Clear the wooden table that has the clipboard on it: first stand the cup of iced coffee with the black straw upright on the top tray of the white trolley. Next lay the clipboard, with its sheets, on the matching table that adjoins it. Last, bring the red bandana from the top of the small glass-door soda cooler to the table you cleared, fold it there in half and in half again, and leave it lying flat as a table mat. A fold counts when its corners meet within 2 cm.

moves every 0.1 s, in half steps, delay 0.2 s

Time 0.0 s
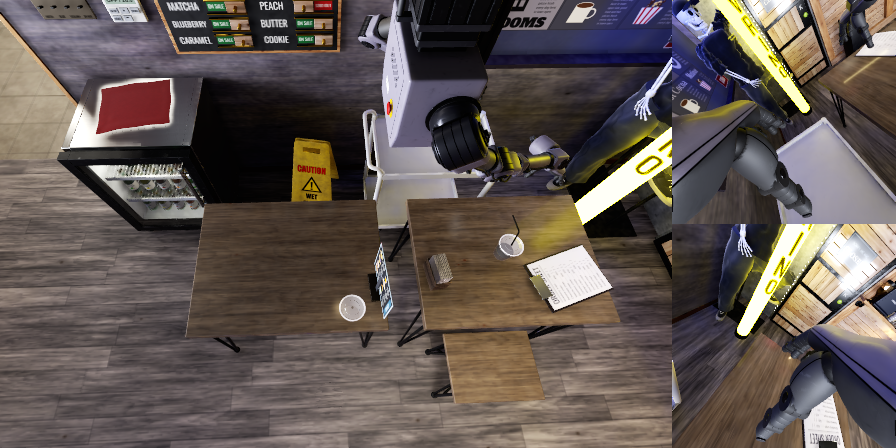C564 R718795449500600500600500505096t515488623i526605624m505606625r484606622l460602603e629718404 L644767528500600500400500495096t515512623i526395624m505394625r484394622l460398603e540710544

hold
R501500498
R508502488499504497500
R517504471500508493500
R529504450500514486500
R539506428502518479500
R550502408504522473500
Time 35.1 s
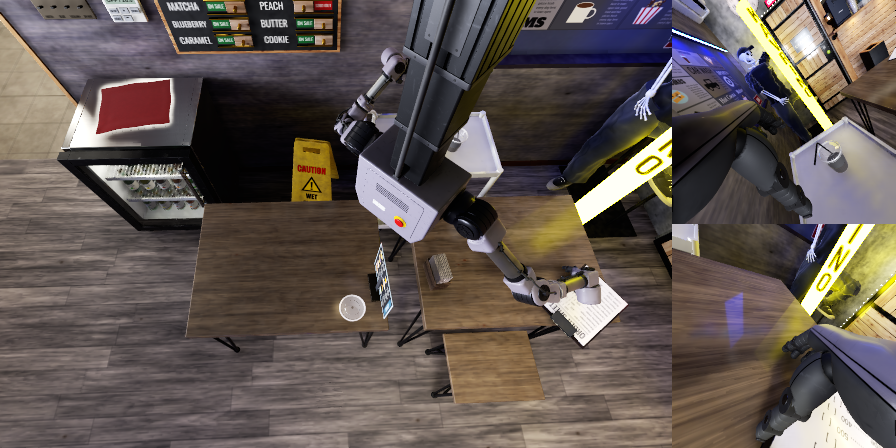C564 R753863361489598514566496575096t515488623i526605624m505606625r484607622l460602603e671783325 L605780551537593502407537495096t515513623i526395625m505394626r484393622l460398603e519790502

R470462545t500513501i499491501m500492500r501491500l501493503
R467452560500498500500t500512500i499490500m500491500r501490500l501494503
R477456559497488491500t500511500i499491500m500490500r501490500l501494503
R490466551495476482500t500511500i499490500m500489500r501489500l501494503
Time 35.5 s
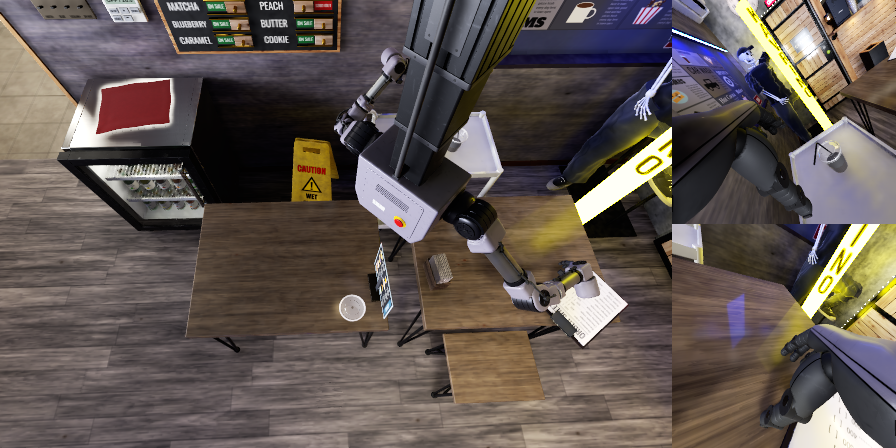C564 R748856369488598513566497575078t515503624i525595626m505596626r485596622l462595607e668780317 L605780551537593502407537495096t515513623i526395625m505394626r484393622l460398603e519790502

R501474542491470477500t500506500i499490500m500489500r501489500l502492502
R504476541492470476500i500501500m500498500r500495500l502493501
R504478541492470476500t500514499i500497500m500499500r500497500l501495500
R503480538491470474500t499500500i500499500m500498500l499504499
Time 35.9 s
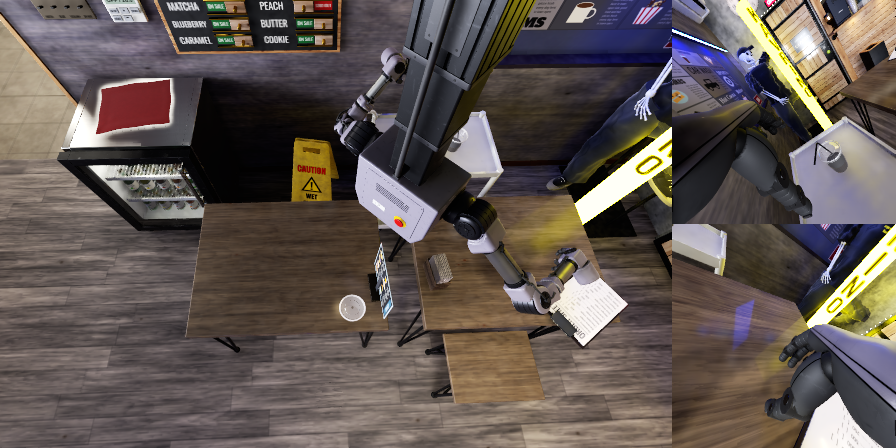C564 R748850378501600507550493586057t515512624i524585626m505584626r486583622l464583611e668780317 L605780551537593502407537495096t515513623i526395625m505394626r484393622l460398603e519790502

R501480534490470476500t500499500m500495500r500496500l499503498
R498480535488470475500i500496499
R495484533490472476500i500496500l500499499
R493484532490472476500t500505500i500498500m500498500l501496500
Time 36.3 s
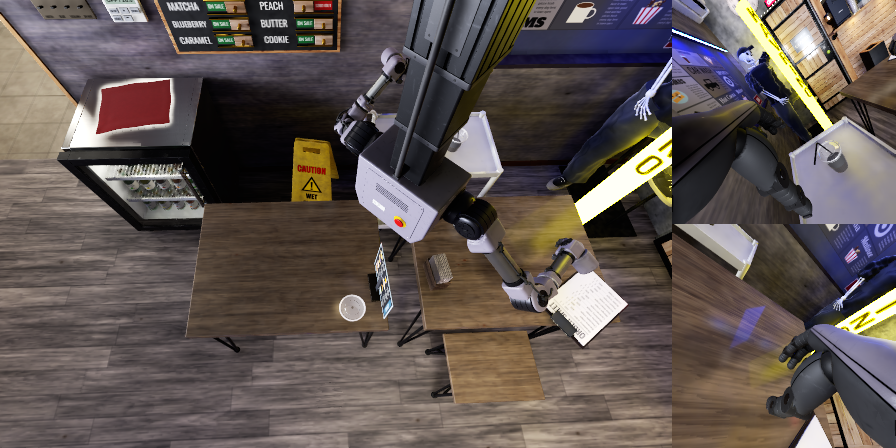C564 R748845386518598502529493596052t515514624i524583626m505581626r486580622l464584610e668783319 L605780551537593502407537495096t515513623i526395625m505394626r484393622l460398603e519790502

R494484530488472475500t499500500i500498500m500499500
R493484529486472474500t500499500i500499500
R491486528488472475500
R489488524488472475500
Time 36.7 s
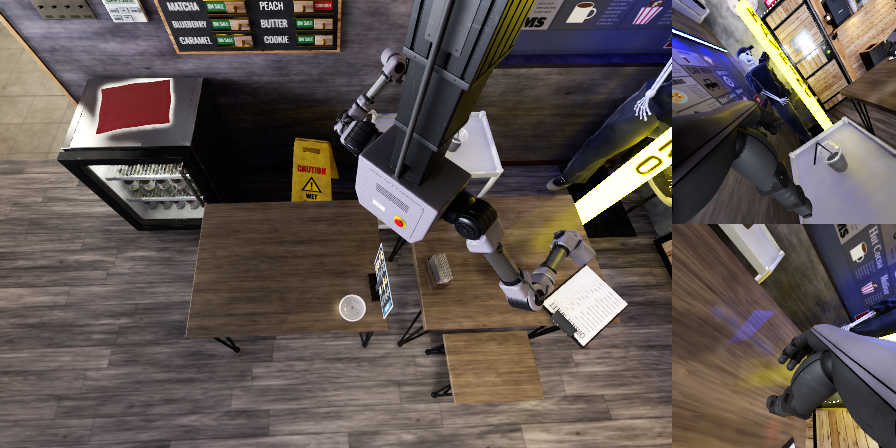C564 R748842392535594498508499600049t515515624i523579625m505579626r486580622l465580610e666786321 L605780551537593502407537495096t515513623i526395625m505394626r484393622l460398603e519790502

R489488524487474477500
R487488523485474475500
R485488522486474474500
R485490519486474474500
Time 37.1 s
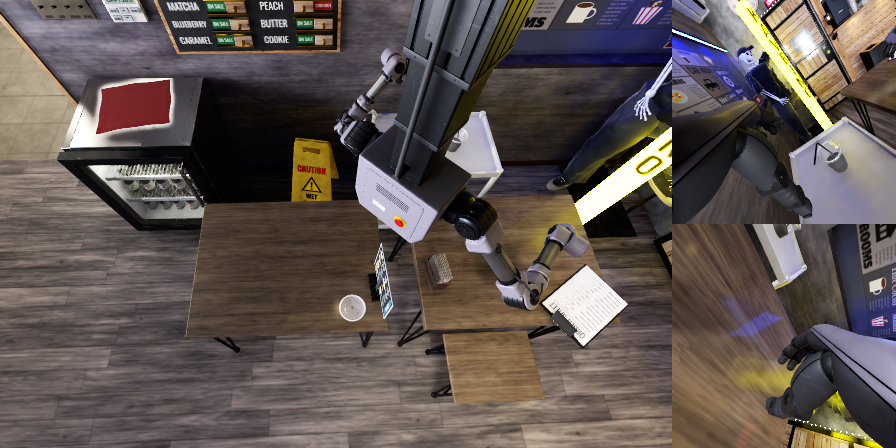C564 R746839397551586498489509599050t515514624i523579626m505579626r486580622l465580610e664789323 L605780551537593502407537495096t515513623i526395625m505394626r484393622l460398603e519790502

R484490516484474474500
R483490518484474474500
R483490515484474474500
R482492512484476474500
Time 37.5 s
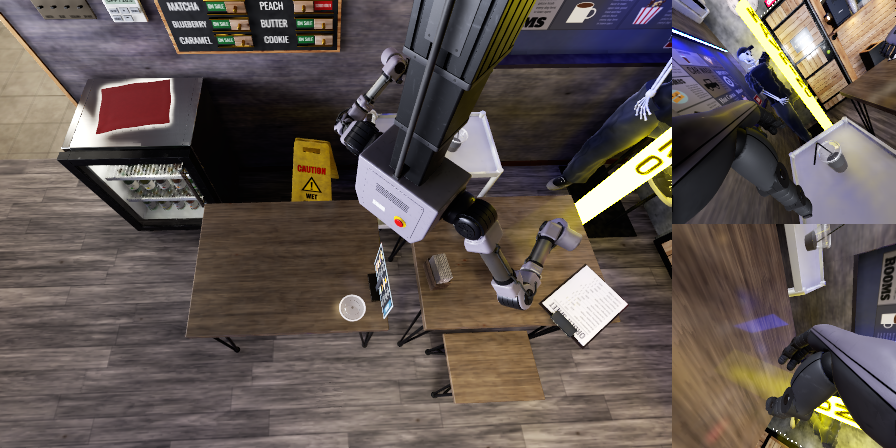C564 R744836401567575500474523594050t515514624i523579626m505579626r486580622l465580610e661792324 L605780551537593502407537495096t515513623i526395625m505394626r484393622l460398603e519790502

R482492509482476473500
R480492508481476475500
R479492505481476475500
R481494504481478475500
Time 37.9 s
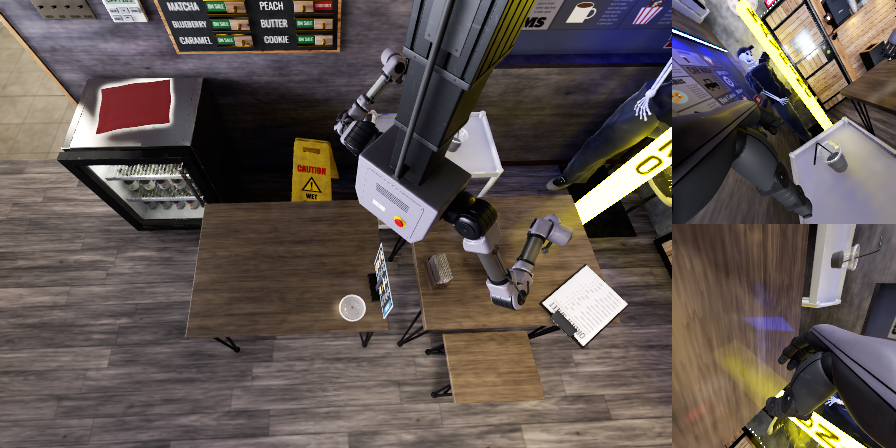C564 R740834403579561504464540584050t515514624i523579626m505579626r486580622l465580610e657796324 L605780551537593502407537495096t515513623i526395625m505394626r484393622l460398603e519790502

R480496501479478474500
R479496498478480475500
R479496495478480475500
R478496493476480474500
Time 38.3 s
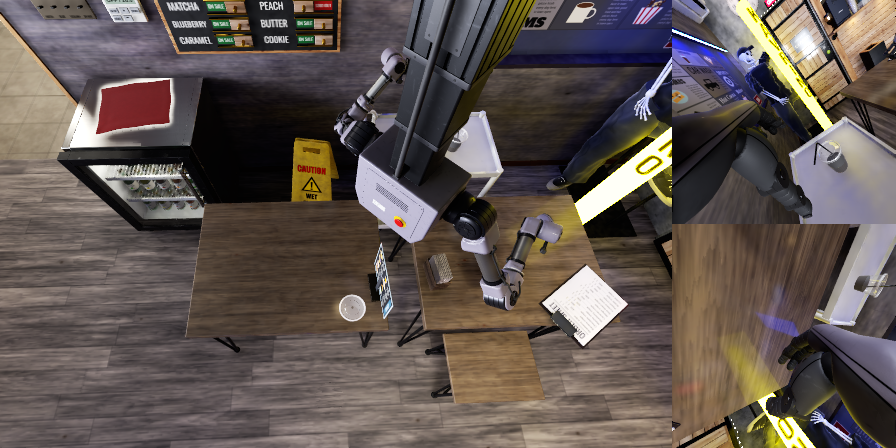C564 R736832404588547509461559571050t515514624i523579626m505579626r486580622l465580610e651800325 L605780551537593502407537495096t515513623i526395625m505394626r484393622l460398603e519790502

R481498489475480476500
R482500488474482478500
R483500486474482478500
R481500485474484478500
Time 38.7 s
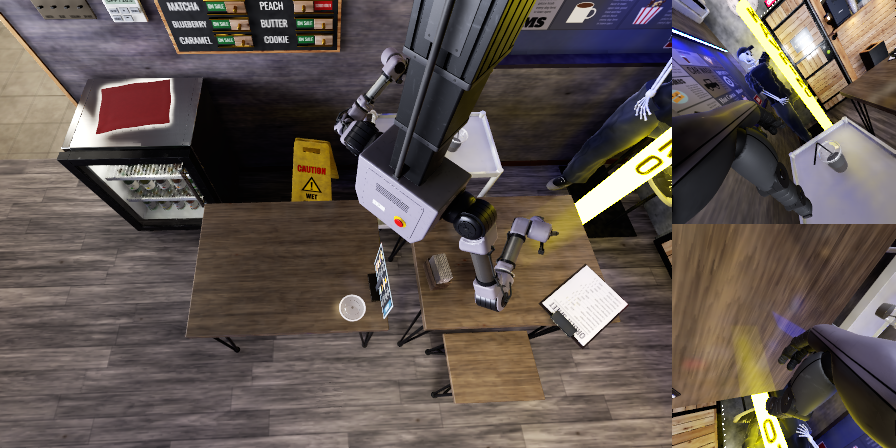C564 R733831402593534515463577553050t515514624i523579626m505579626r486580622l465580610e645803325 L605780551537593502407537495096t515513623i526395625m505394626r484393622l460398603e519790502

R483502482471484478500
R485504480469486481500
R487504477467486480500
R487504477467488480500
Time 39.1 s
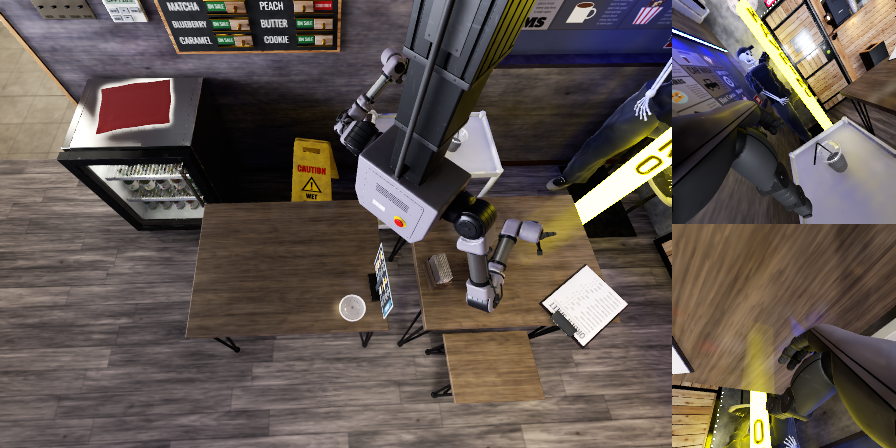C564 R729831398595524520471590531050t515514624i523579626m505579626r486580622l465580610e638806325 L605780551537593502407537495096t515513623i526395625m505394626r484393622l460398603e519790502

R486508474466488482500
R489510473466490486500
R493510478471492490500
R495508482478494490500
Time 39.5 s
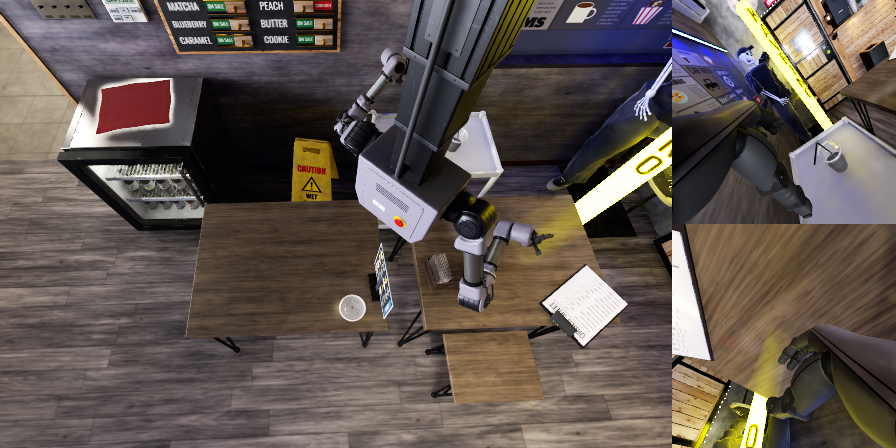C564 R726832393595518524480598507050t515514624i523579626m505579626r486580622l465580610e632808325 L605780551537593502407537495096t515513623i526395625m505394626r484393622l460398603e519790502

R497506491489496495500
hold
hold
hold
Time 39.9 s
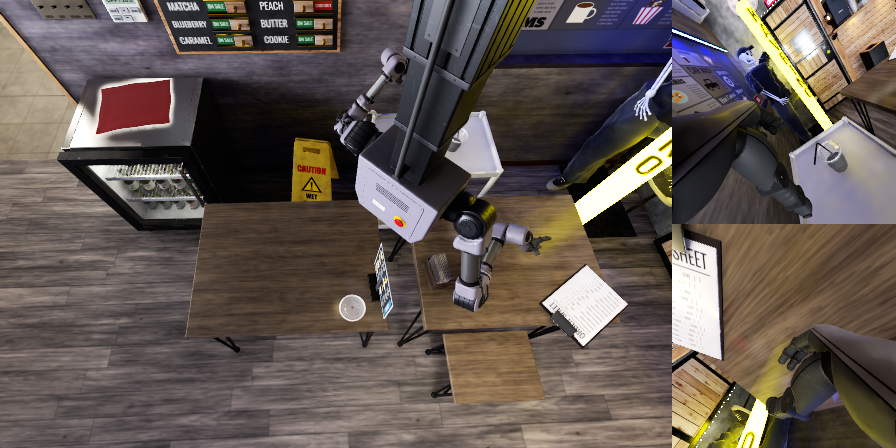C564 R726834391595516526484599496050t515514624i523579626m505579626r486580622l465580610e629809326 L605780551537593502407537495096t515513623i526395625m505394626r484393622l460398603e519790502

hold
B497498501
B491493502
B484487503
B478481505
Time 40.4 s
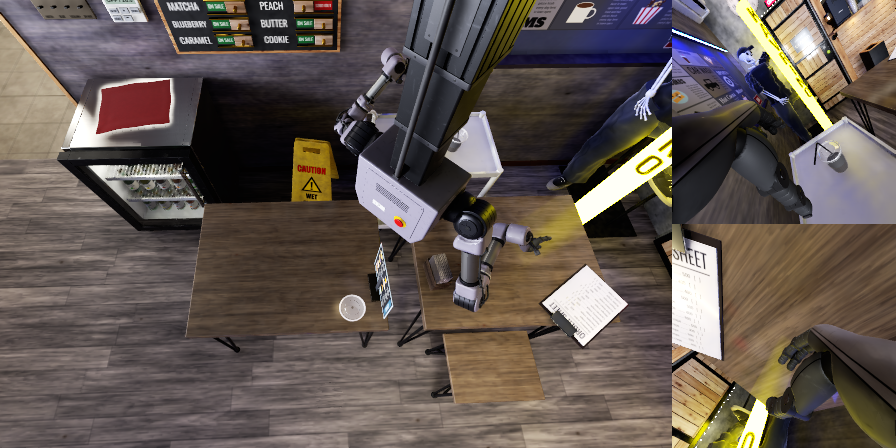C564 R726833391595516526484599496050t515514624i523579626m505579626r486580622l465580610e629809324 L605780551537593502407537495096t515513623i526395625m505394626r484393622l460398603e519790500

B472476507
B467471508
B461467509
B456463510
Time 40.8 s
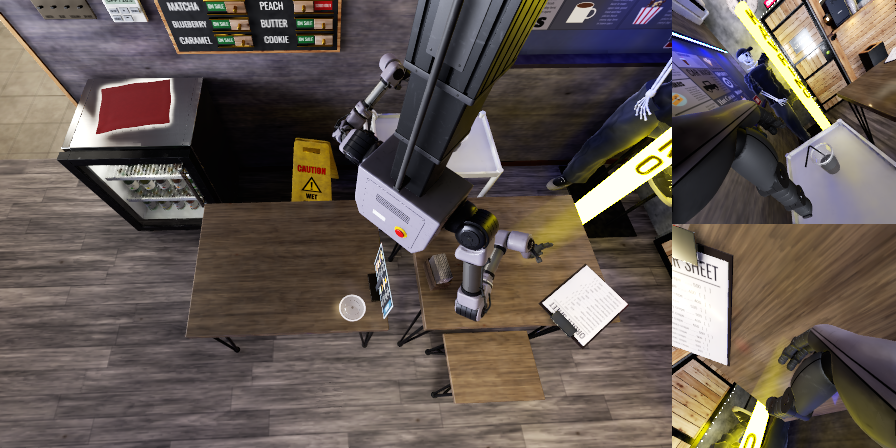C564 R725833381595516527484599496050t515514624i523579626m505579626r486580622l465580610e630809311 L602780539537593503407537494096t515513623i526395625m505394626r484393622l460398603e517790485

B452460512
B449457513
B447455513
B446453513
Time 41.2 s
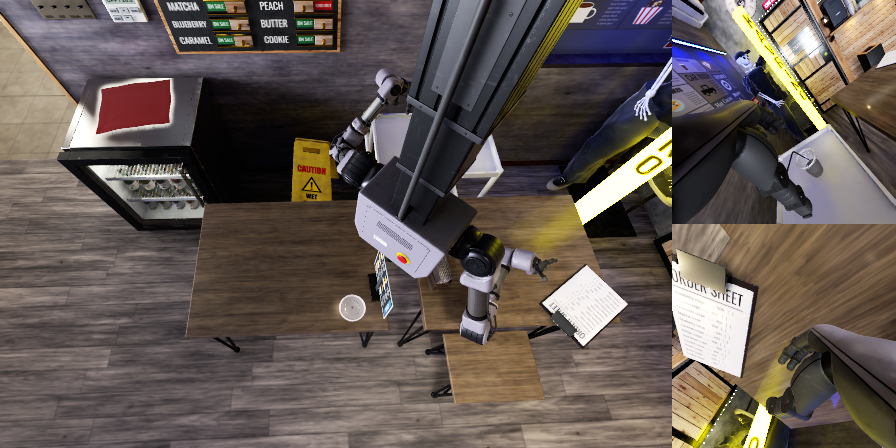C564 R725833361594516530484599495050t515514624i523579626m505579626r486580622l465580610e632809288 L597780515537593504408537491096t515513623i526395625m505394626r484393622l460398603e513790458

B444451513
B443451514
B443451514
B444453513
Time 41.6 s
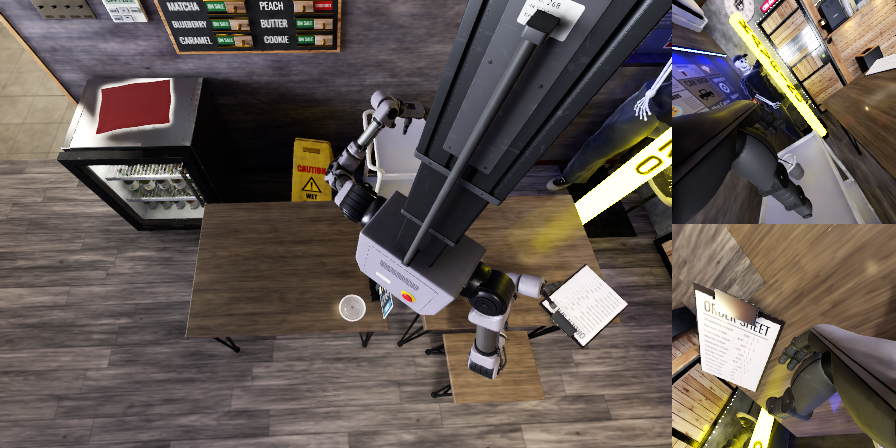C564 R726833337593516533484599495050t515514624i523579626m505579626r486580622l465580610e636809261 L592780487537593505408537487096t515513623i526395625m505394626r484393622l460398603e510790426

B446454513
B448456512
B452458512
B455462511
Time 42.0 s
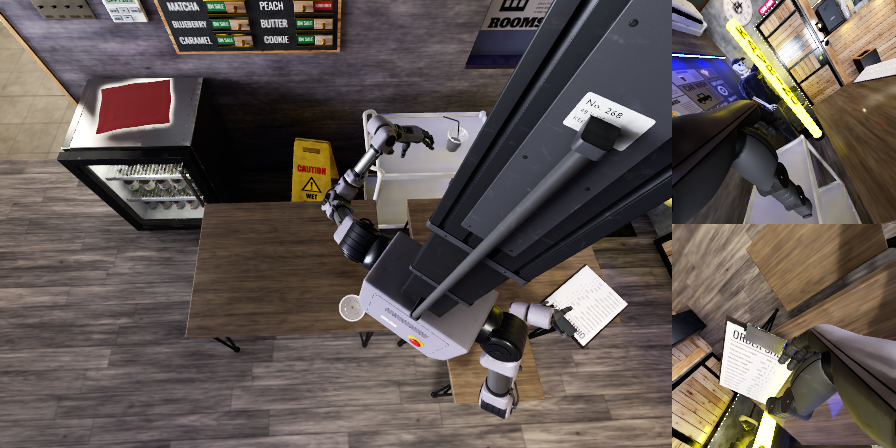C564 R727834314591516537485599494050t515514624i523579626m505579626r486580622l465580610e640809234 L588780458537593507409537484096t515513623i526395625m505394626r484393622l460398603e508790395

B460466510
B466471508
B471475507
R501498503 B477481505
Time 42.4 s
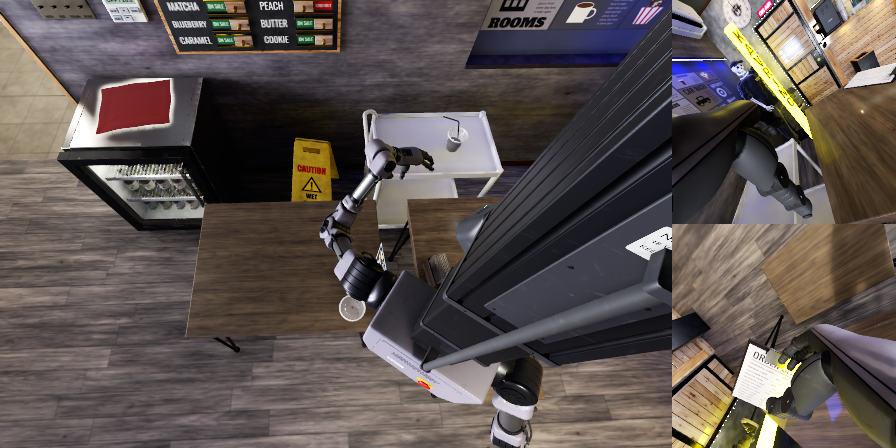C564 R729834293590517540485599494050t515514624i523579626m505579626r486580622l465580610e644809214 L585780433537593508409537481096t515513623i526395625m505394626r484393622l460398603e508790371

B484486504
B490492502
hold
hold
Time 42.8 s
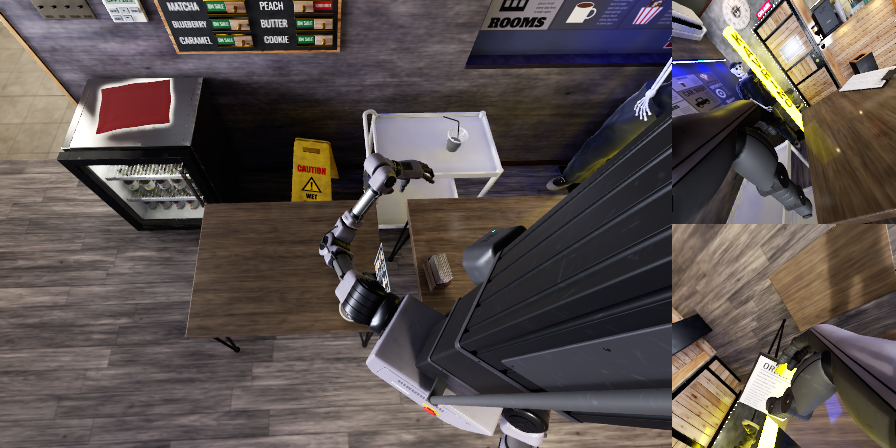C564 R730833286590517541485599493050t515514624i523579626m505579626r486580622l465580610e646809205 L584780423536593508410537480096t515513623i526395625m505394626r484393622l460398603e508790361

hold
hold
hold
hold
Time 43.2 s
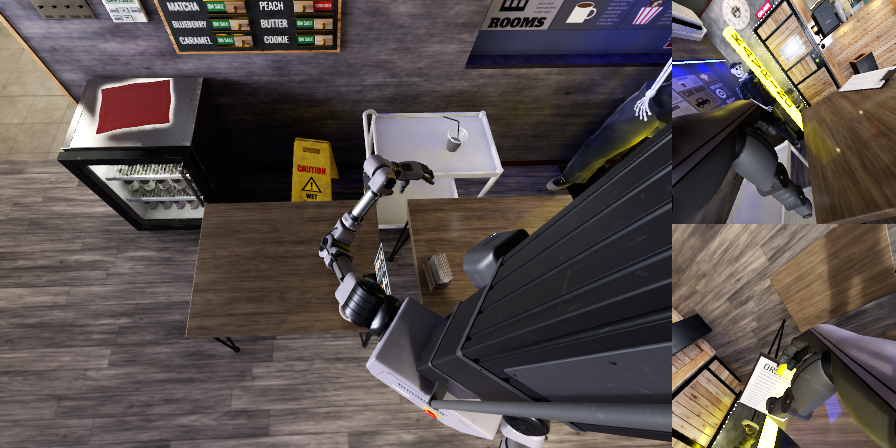C564 R730833286590516541485599494050t515514624i523579626m505579626r486580622l465580610e646809205 L584780423536593509410537480096t515513623i526395625m505394626r484393622l460398603e508790361

hold
R500504500
R502520501
R505542503
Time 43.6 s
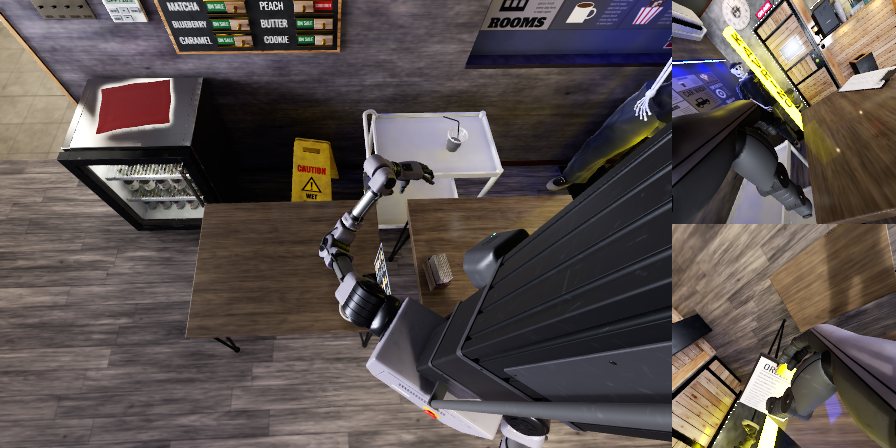C564 R730833286590516541485599494050t515514624i523579626m505579626r486580622l465580610e646809205 L584780423536593508410537480096t515513623i526395625m505394626r484393622l460398603e508790360

R507566507
R509584508
R509594508
R513592509499498502500
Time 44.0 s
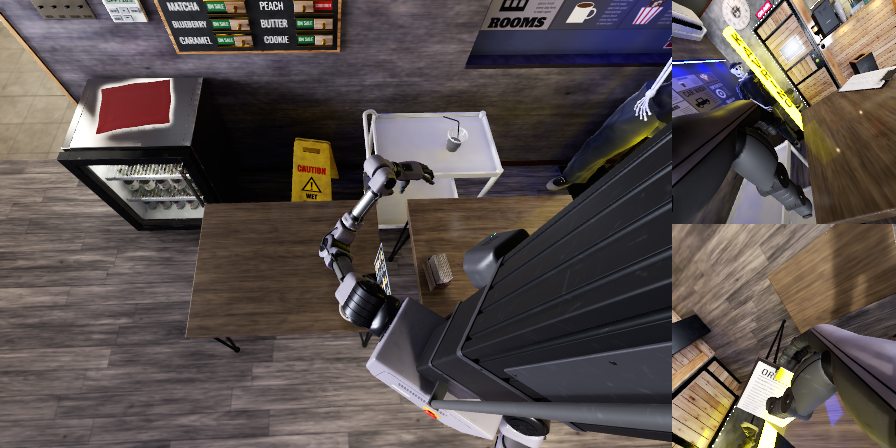C564 R731843286590516541485599494050t515514624i523579626m505579626r486580622l465580610e642812210 L584780423536593508410537480096t515513623i526395625m505394626r484393622l460398603e508790360

R524582514
R537564520
R548540525
R551518525
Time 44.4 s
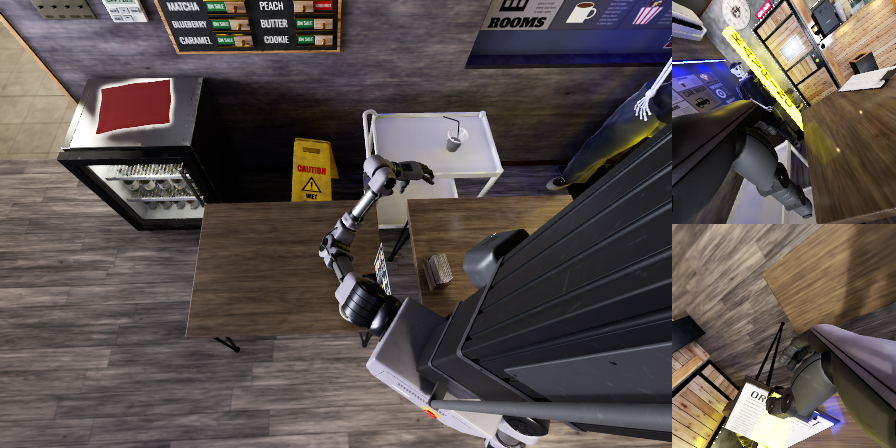C564 R735861289589517541485599493050t515514624i523579626m505579626r486580622l465580610e642815219 L584780423536593508409537480096t515513623i526395625m505394626r484393622l460398603e508790360

R554506524
R554502524
R554500527
R553500526
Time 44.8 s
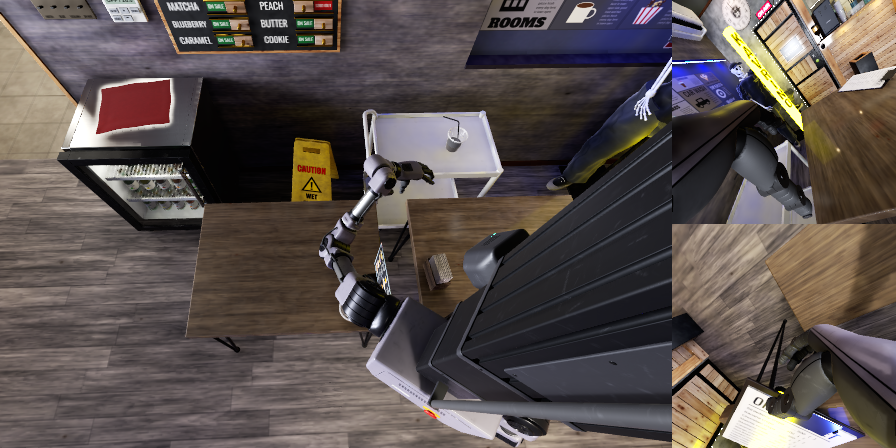C564 R746865294589517542485599493050t515514624i523579626m505579626r486580622l465580610e649815228 L584780423536593508410537480096t515513623i526395625m505394626r484393622l460398603e508790360

R548500523
R538500519
R527500513
R518500510
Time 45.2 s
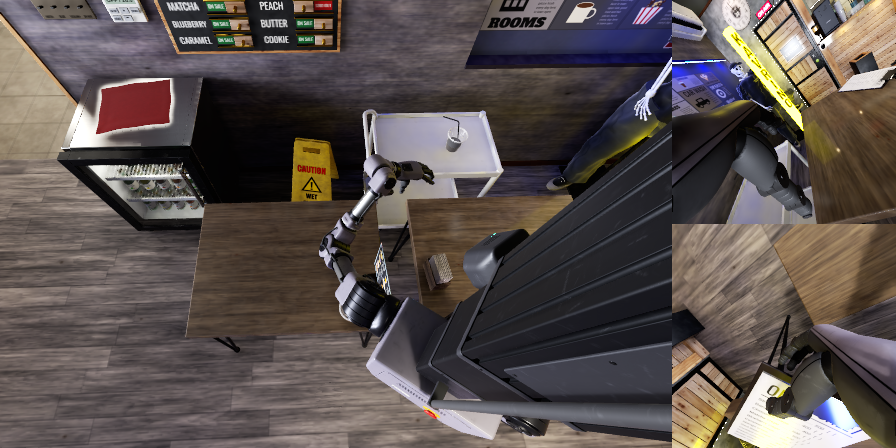C564 R756865299589517542485599493050t515514624i523579626m505579626r486580622l465580610e656813237 L585780423536593509410537480096t515513623i526395625m505394626r484393622l460398603e508790360

R509500504
hold
hold
hold
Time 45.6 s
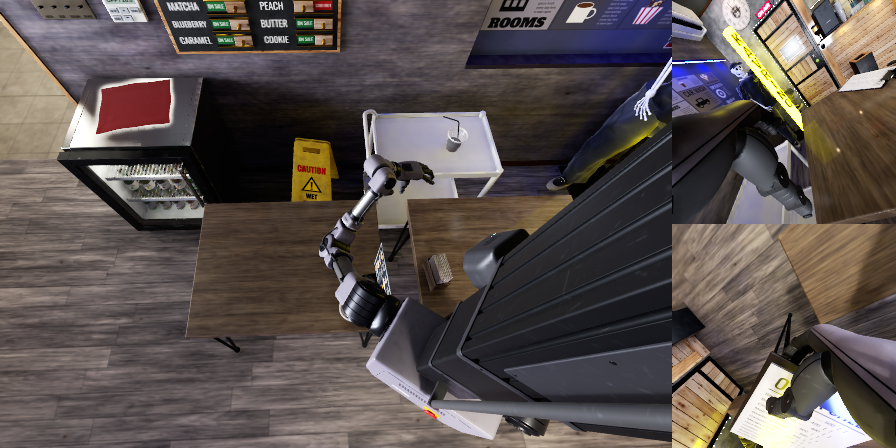C564 R760865301589517542484599493050t515514624i523579626m505579626r486580622l465580610e658812239 L584780423536593508410537480096t515513623i526395625m505394626r484393622l460398603e508790360

Rt500503500i500496500m500496500r500496500l500498500
Rt500505500i500495500m500495500r500495500l501497500
Ri500495500m500494500r500495500l501497500
Rt500504500i499494500m500494500r500495500l501497500
Rt500504500i499494500m500494500r500495500l501497500
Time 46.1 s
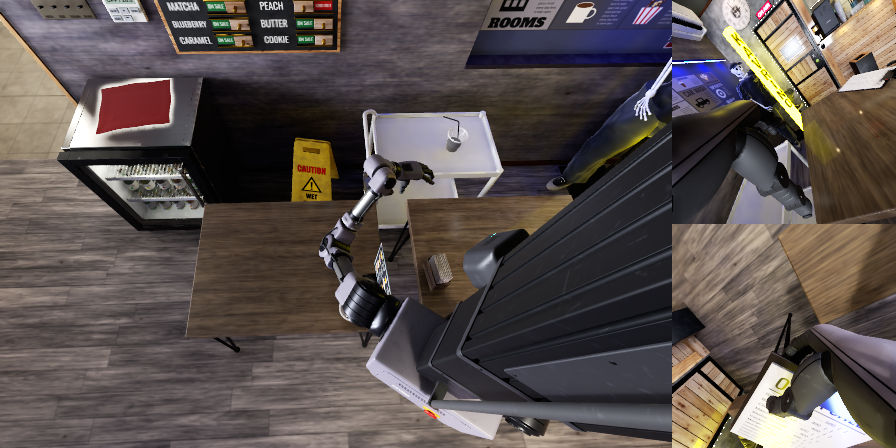C564 R760865300589517542484599493043t515518624i523575626m505575626r487576622l466577610e658812239 L584780423536593508410537480096t515513623i526395625m505394626r484393622l460398603e508790360

Rt500504500i499494500m500494500r500495500l501497500
Rt500504500i499494500m500494500r500495500l501496500
Rt500504500i499494500m500494500r500495500
Rt500504500i499494500m500494500r500495500l501496500
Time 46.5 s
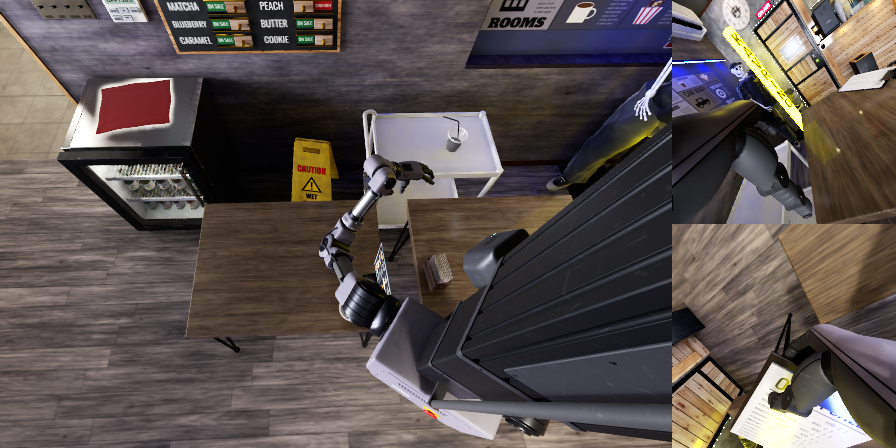C564 R760865300589517542484599493031t515522624i522568626m505568626r487570622l466574610e658812239 L584780423536593508410537480096t515513623i526395625m505394626r484393622l460398603e508790360

Rt500505500i499494500m500494500r500495500l501496500
Rt500505500i499494500m500494500r500495500l501495500
Rt500505500i499494500m500494500r500495500l501494500
Rt500505500i499493500m500494500r500495500l501494500
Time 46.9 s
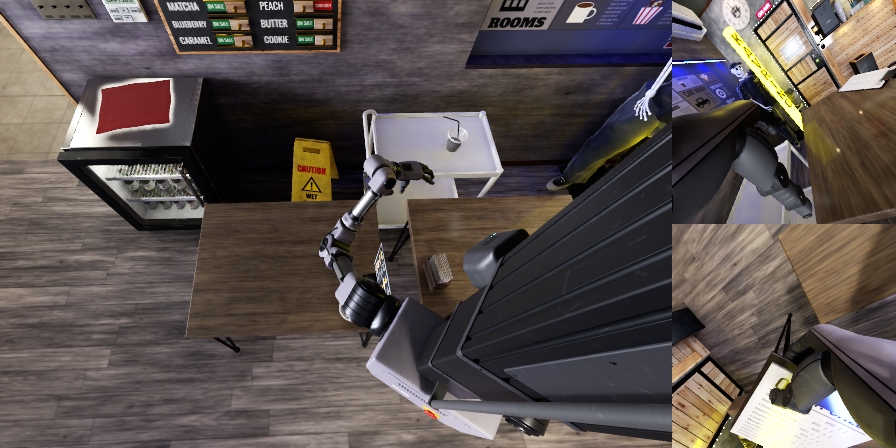C564 R760865300589517542484599493018t515527624i522561626m505560626r488563622l467569610e658812239 L584780423536593508410537480096t515513623i526395625m505394626r484393622l460398603e508790360

Rt500505500i499493500m500494500r500495500l501494500
Rt500505500i500496499m500499499r500495500l501494500
Rt500505500i500498499r500495500l501493500
Rt500501500i500497499m500497499r501494500l501493499
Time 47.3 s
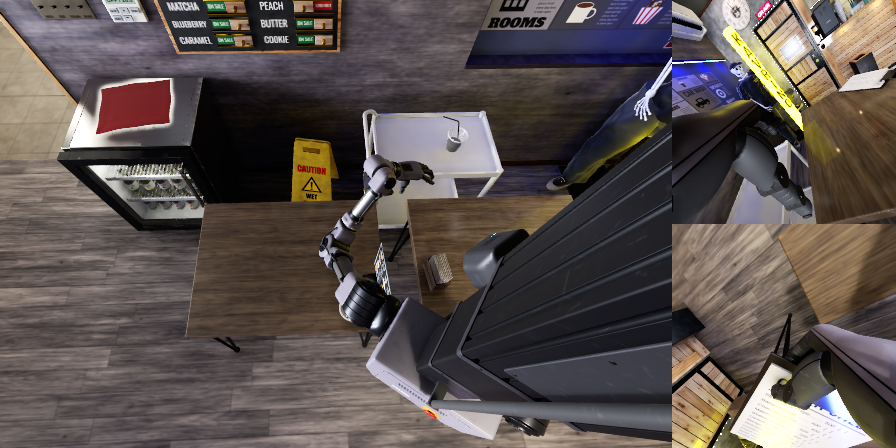C564 R760865300589517542484598493006t515534625i521554627m505554627r488557622l469561610e658812239 L584780423536593508409537480096t515513623i526395625m505394626r484393622l460398603e508790360

Rt501513495i499490496m500494498r501492500l502492499
Rt503529487i499482492m500490496r500496498l502493500
Rt506543476i498477488m500488494r501493497l500498500
Rt507547472i498476487r501493497l500497499
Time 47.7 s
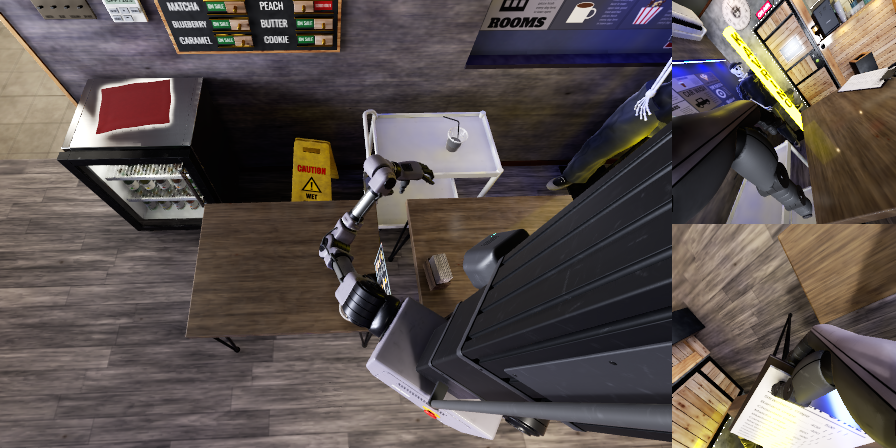C564 R760865300589517542484599493003t515533625i521550625m505551625r489551623l471553609e658812239 L584780423536593508410537480096t515513623i526395625m505394626r484393622l460398603e508790360

Ri498477488r500495498l500495499
Rt508544474i498475487m500489494r501493497l500496499
Rr501492496l500495498
Rl500494498
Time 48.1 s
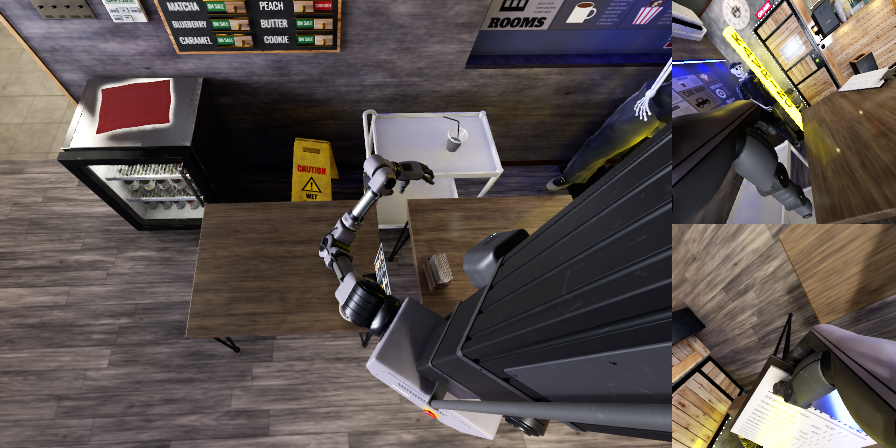C564 R760865300589517542485599492000t514535624i521550626m505551625r489551622l471552610e658812239 L584780423536593508410537480096t515513623i526395625m505394626r484393622l460398603e508790360

Rl499496499
Rl499496499
Rl499496499
Rl499495499
Rl499495499
R500494500i498476487l499495498
R500484500l499494498
R500472500l499495498
R502462501t508544474l498496499
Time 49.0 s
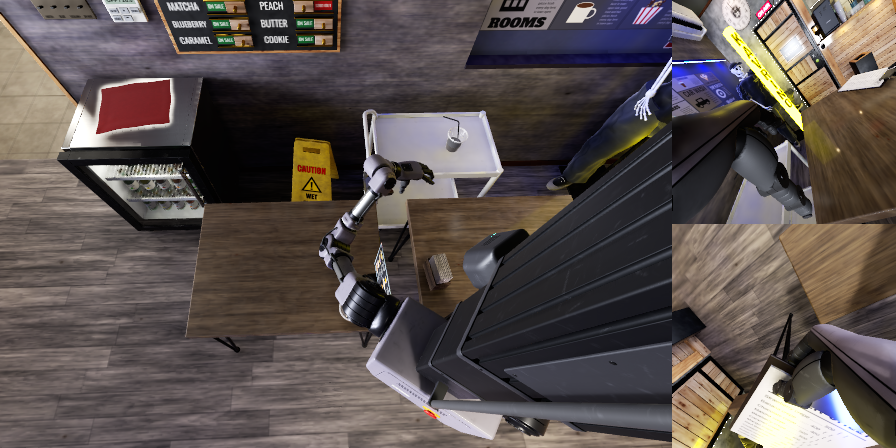C564 R760864300589517542485599492000t515535624i521550626m505551625r489551622l471552610e658812239 L584780423536593508410537480096t515513623i526395625m505394626r484393622l460398603e508790360

R502446501l498497499
R502426501502500501500l497498499
R502412501l497498499
R503406499i498477488l497499500
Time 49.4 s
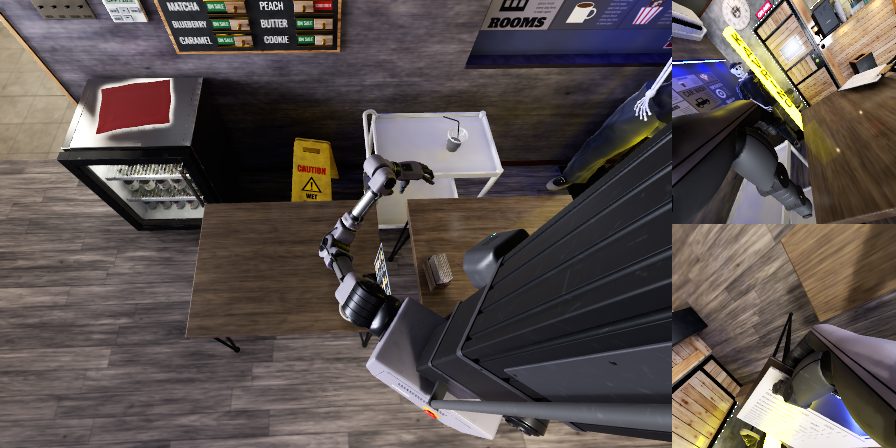C564 R759854301589518541484598492000t515535624i521550625m505550625r489550622l471551609e659811234 L584780423536593508410537480096t515513623i526395625m505394626r484393622l460398603e508790360

R503408499t509545473l497500500
R502406501t509544474l497499500
R503402502504500498500l497498499
R503398502506500492500i498478489l496499500
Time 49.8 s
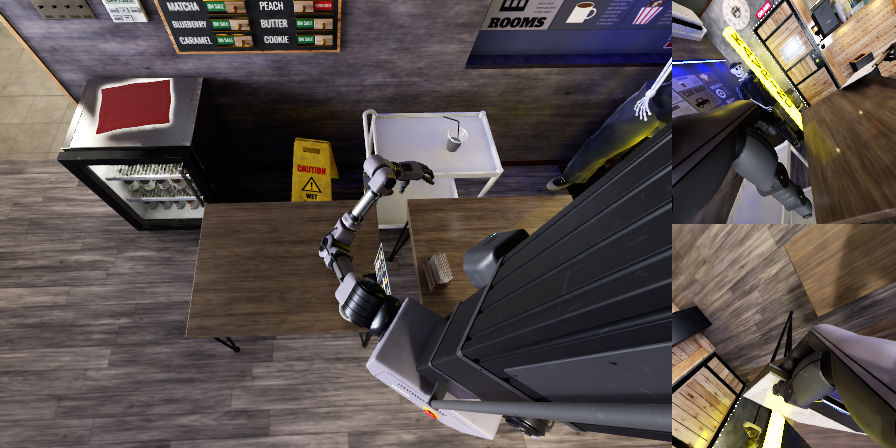C564 R759835300589518541483598492001t514534624i521549625m505551625r489551622l471551609e664808229 L584780423536593508410537480096t515513623i526395625m505394626r484393622l460398603e508790360

R502396501508500488500l496499500
R502392501510500485500l496500500
R502390501511500483500l496499500
R502392501510500482500l496499500
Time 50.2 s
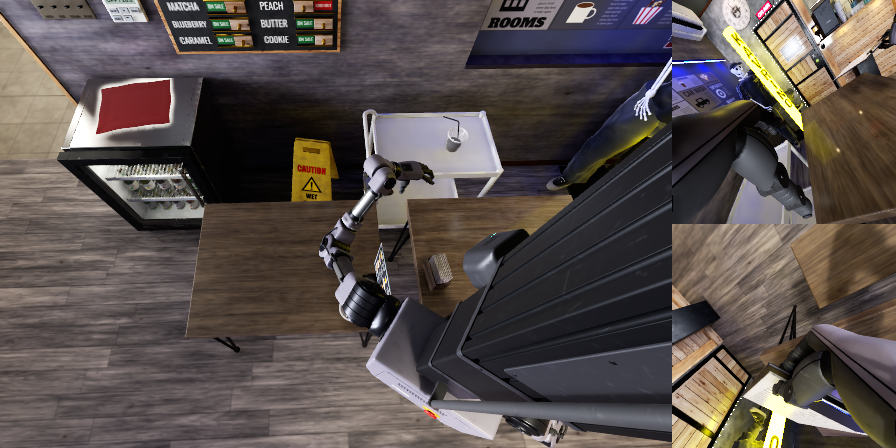C564 R759814300590512542489599495001t514534624i521549625m505551625r489551622l471552609e670804225 L584780423536593508410537480096t515513623i526395625m505394626r484393622l460398603e508790360

R502390501510500482500
R502392501510500482500
R502390501511500483500
R502392501510500485500
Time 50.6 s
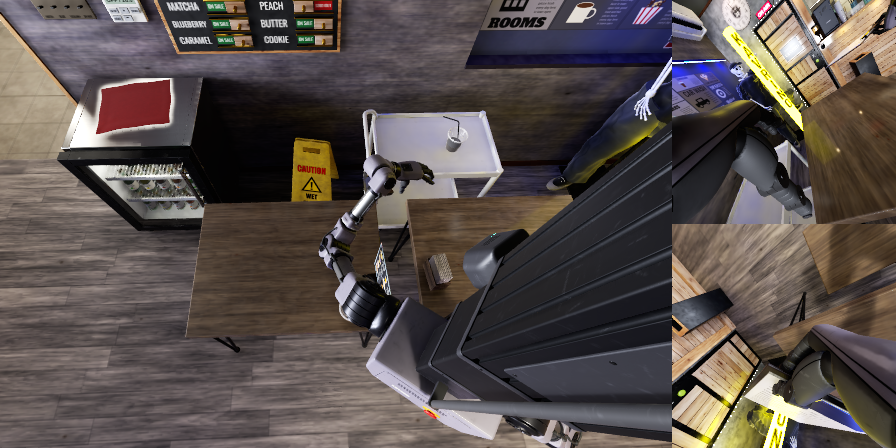C564 R759791300591499542501600500001t514534624i521549625m505551625r489552622l471552609e677798221 L584780423536593508410537480096t515513623i526395625m505394626r484393622l460398603e508790360

R502400501509500487500
R502420501508500488500
R502448501507500490500
R502476501t510545473i498479489r501491495l500498500
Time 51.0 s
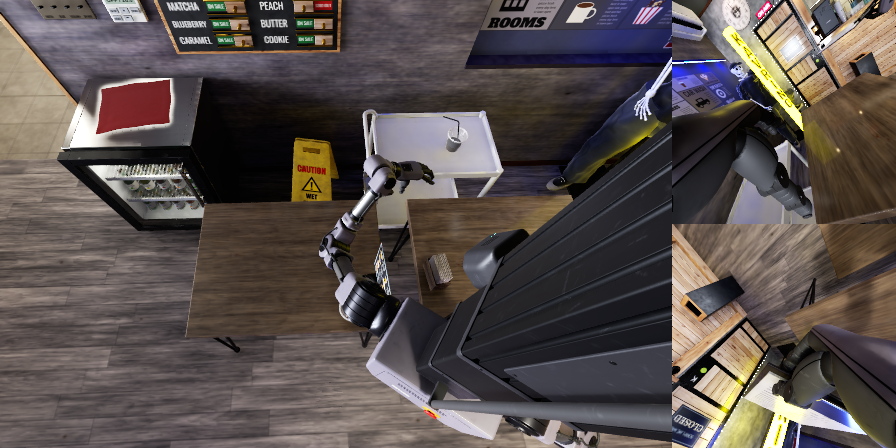C564 R760771300590489542510599504001t514534624i521549625m505551625r489552622l471552609e684791220 L584780423536593508410537480096t515513623i526395625m505394626r484393622l460398603e508790360

hold
hold
hold
Rr501493496l499498499
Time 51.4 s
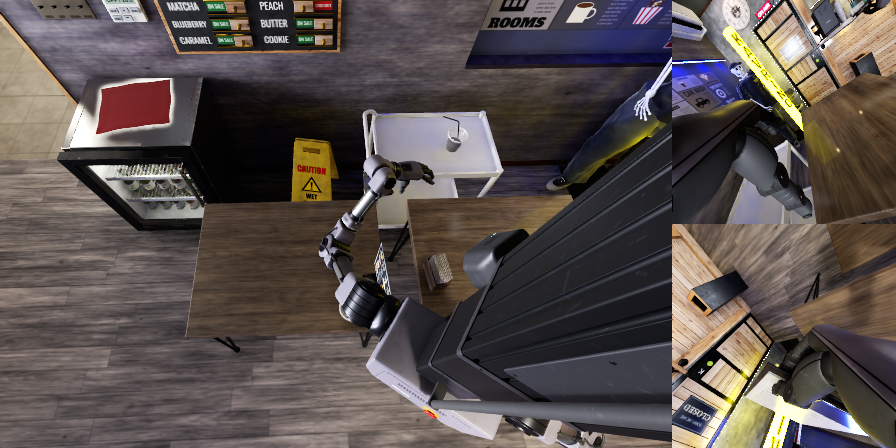C564 R760768300590487542512599505001t515534624i521549625m505551625r489551622l471551609e685790220 L584780423536593508409537480096t515513623i526395625m505394626r484393622l460398603e508790360

R500498500504500498500 B500501500
B499504500
Ri498479490m500490495l499500500 B498507501
B496512501
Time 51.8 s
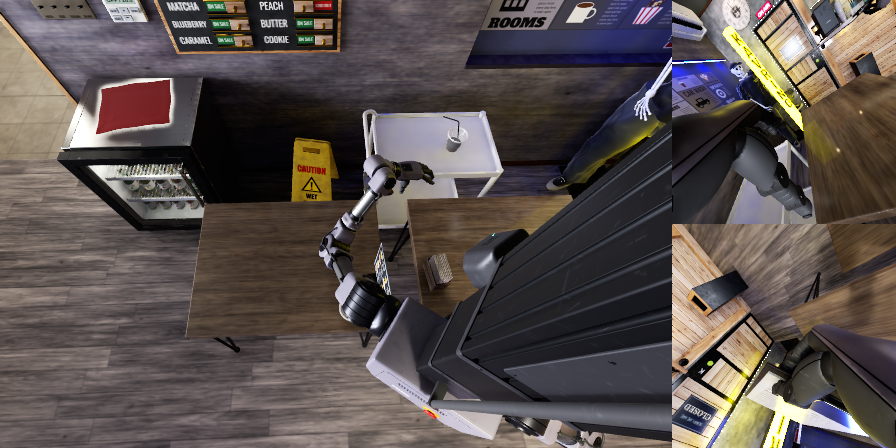C564 R759768300590486542512599506001t515534624i521549625m505551625r489551621l471550609e684790220 L584780423536593508410537480096t515513623i526395625m505394626r484393622l460398603e508790361

B494516502
Rl499499500 B493521502
Ri498480490l499499500 B492524502
Rr500493496l499498499 B490528502
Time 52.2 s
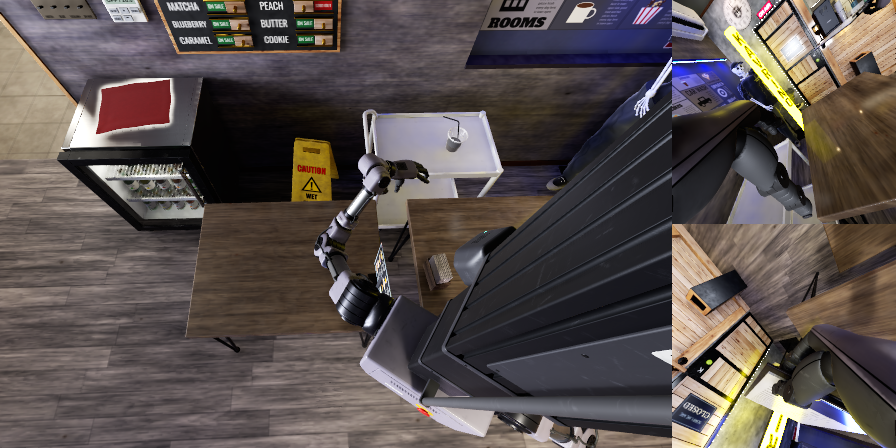C564 R753768303589486543512599506001t515534624i521549625m505551625r489552621l471551609e678790222 L577780425536593509410537479096t515513623i526395625m505394626r484393622l460398603e501790362

Rl499498499 B489531503
Rl499499500 B488535503
R499500502r500494497l499500500 B487539504
Rl499499500 B485542504
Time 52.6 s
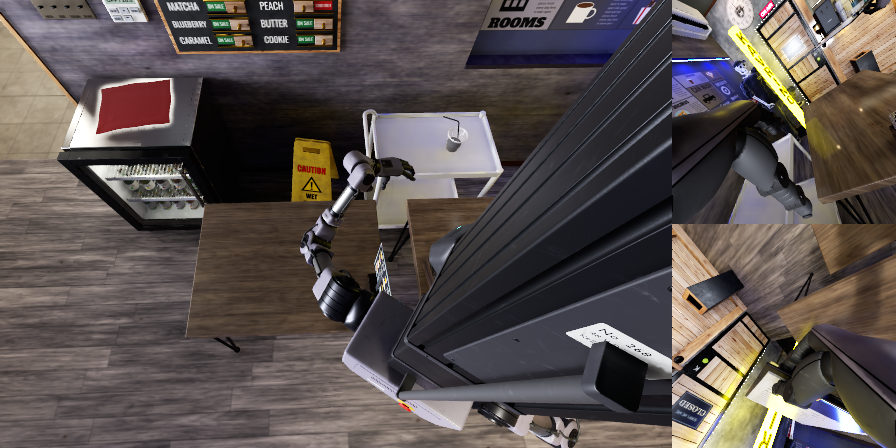C564 R739768307589486543512599506001t515534624i521549625m505551625r489552621l471551609e665790226 L563780428536593509410537479096t515513623i526395625m505394626r484393622l460398603e487790364

Rl499498499 B484546504
Rt510545473l499498499 B483549504
Rl499499500 B482553505
Rl498500500 B481555505
